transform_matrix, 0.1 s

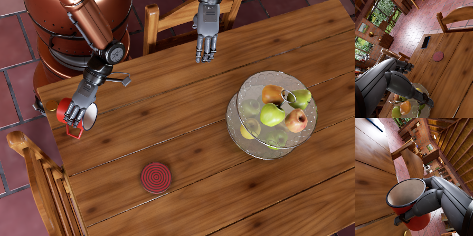R 510 -4 882, 21 -26 -94, 82 -48 32, 77, tips 13 -10 103, 18 79 105, 3 80 106, -10 76 102. L 432 304 1142, 0 0 -100, -100 0 0, 81, tips 13 10 103, 18 -89 104, 3 -89 105, -11 -90 102. Camera 958 55 1976, -35 19 -92, 12 98 16
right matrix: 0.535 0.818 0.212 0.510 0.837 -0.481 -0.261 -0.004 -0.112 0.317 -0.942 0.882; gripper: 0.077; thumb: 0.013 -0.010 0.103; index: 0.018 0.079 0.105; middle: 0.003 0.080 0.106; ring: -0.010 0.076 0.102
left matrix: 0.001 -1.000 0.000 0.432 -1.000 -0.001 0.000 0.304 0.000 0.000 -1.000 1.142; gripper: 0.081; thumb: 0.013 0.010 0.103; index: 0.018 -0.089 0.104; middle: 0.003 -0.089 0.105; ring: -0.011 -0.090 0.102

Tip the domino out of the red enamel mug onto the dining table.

right matrix: 0.544 0.827 0.139 0.504 0.793 -0.453 -0.408 -0.009 -0.274 0.333 -0.902 0.879; gripper: 0.061; thumb: 0.012 0.019 0.107; index: 0.018 0.055 0.103; middle: 0.004 0.072 0.105; ring: -0.010 0.072 0.102
